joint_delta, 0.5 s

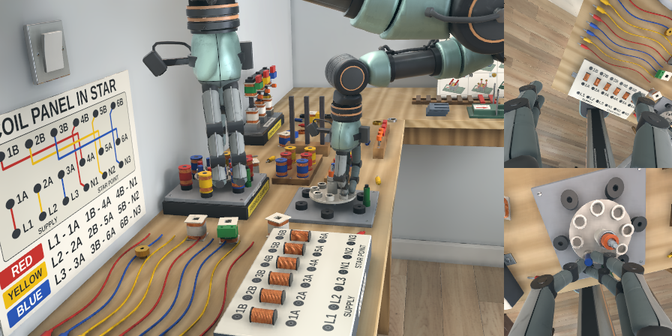R joints -15 3 101 -1 -87 124, 329 -268 863, -1 -6 -100, -55 -83 6, 1, tips 0 -11 145, 12 12 147, -12 4 145. L joints 39 -14 69 -11 -109 95, 599 129 1081, 0 0 -100, 0 -100 0, 126, tips 0 75 145, 12 -74 147, -12 -74 147. Torso joints 915. Base. Camera 639 792 1288, -10 -94 -32, -99 13 -5

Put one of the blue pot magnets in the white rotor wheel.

R500500500500500500512t500495500i500505499m500510501 B500500500
